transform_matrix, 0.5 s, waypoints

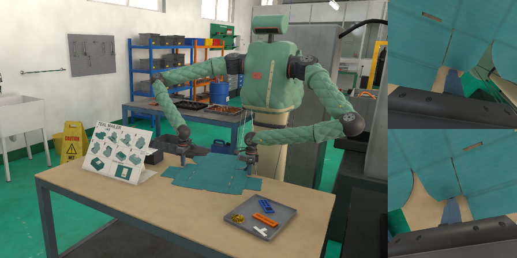R 600 -327 12, 0 0 -100, 99 15 0, 0. L 498 71 12, -1 1 -100, -94 -35 0, 0. Base. Camera 2020 574 745, -83 -48 -29, -51 86 2
right matrix: -0.149 0.989 0.004 0.600 0.989 0.149 -0.005 -0.327 -0.005 0.003 -1.000 0.012; gripper: 0.000
left matrix: 0.348 -0.937 -0.006 0.498 -0.937 -0.348 0.010 0.071 -0.012 0.003 -1.000 0.012; gripper: 0.000
base: 0.000 0.000 0.000

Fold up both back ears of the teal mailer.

right matrix: -0.149 0.989 0.002 0.600 0.989 0.149 -0.003 -0.325 -0.003 0.002 -1.000 0.011
left matrix: 0.348 -0.937 -0.008 0.499 -0.937 -0.348 0.012 0.068 -0.014 0.003 -1.000 0.012; gripper: 0.015
